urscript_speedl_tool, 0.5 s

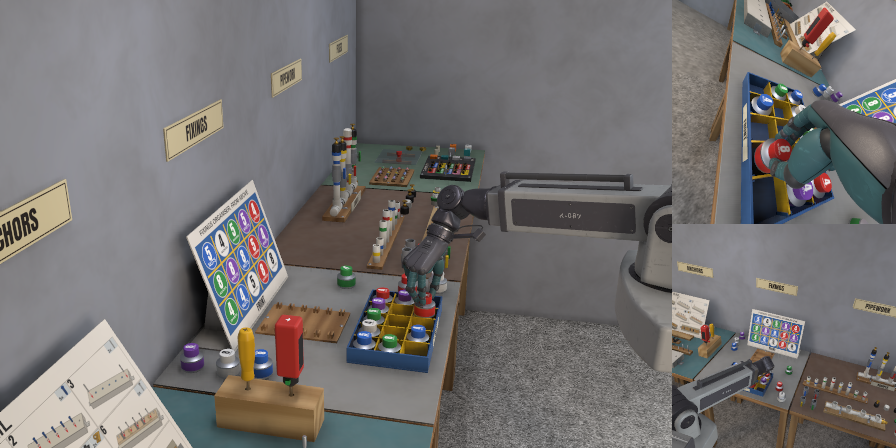R 202 760 1477, 0 100 -2, -74 -1 -67, 25, tips 15 27 122, 24 66 123, 6 67 123, -8 28 64, -17 31 57. Base. Camera 1639, 0 36 93, 100 1 0

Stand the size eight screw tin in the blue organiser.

speedl(in_tool([0.000, -0.002, 0.050, 0.00, 0.00, 0.00]), a=5)
rq_move(228)
set_thumb([0.000, 0.000, 0.000])
set_index([0.000, 0.000, 0.000])
set_middle([0.000, 0.000, 0.000])
set_ring([0.000, 0.000, 0.000])
set_little([0.000, 0.000, 0.000])
set_base([0.000, 0.000, 0.000])
